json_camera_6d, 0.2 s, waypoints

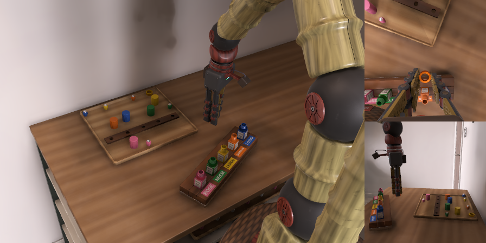R 100 -22 1187, -6 75 66, 57 -52 64, 25. Base. Camera 878, 4 -76 -65
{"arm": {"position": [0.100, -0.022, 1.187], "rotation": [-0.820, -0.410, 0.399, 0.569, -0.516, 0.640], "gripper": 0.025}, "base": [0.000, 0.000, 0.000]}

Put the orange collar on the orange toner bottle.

{"arm": {"position": [0.143, -0.002, 1.161], "rotation": [-0.821, -0.399, 0.408, 0.569, -0.515, 0.642], "gripper": 0.020}, "base": [0.000, 0.000, 0.000]}
